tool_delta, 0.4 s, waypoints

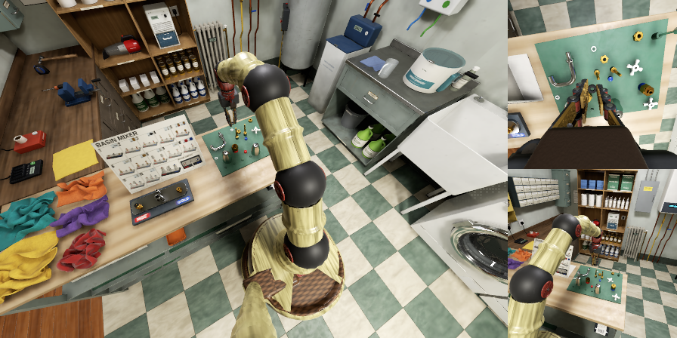R -120 688 708, 0 100 0, 93 0 38, 17. Base. Camera 860, 0 87 50, 100 0 0

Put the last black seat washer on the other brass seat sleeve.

R425376513501499500493 B500500500
